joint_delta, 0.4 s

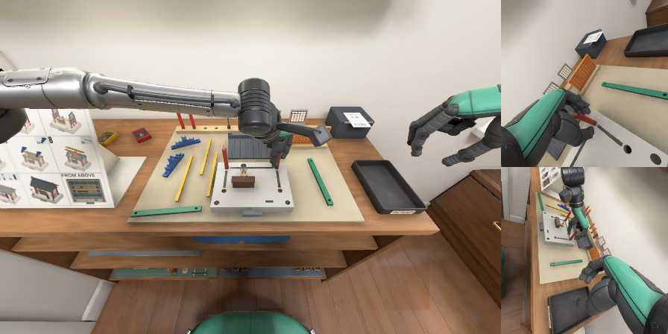R joints 148 98 -109 120 113 -80 -24, 419 -330 188, 2 1 -100, 64 77 2, 31, tips 15 24 124, 24 69 125, 6 70 125, -10 40 66, -21 39 60. L joints 119 23 -103 107 65 -58 64, 521 -74 77, 4 -2 -100, -86 51 -4, 24, tips 15 -27 125, 24 -66 125, 6 -67 125, -10 -40 66, -21 -39 59. Torso joints 152. Base. Head 0 33. Camera 196 0 390, 68 0 -73, 0 -100 0

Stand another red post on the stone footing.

R500500500500500500500501t500501500i500500500m500500500r500500499l500500500 L535508547491568460459503t500502500i500498500m500498500r500500500l500500500 B500500500 E500500
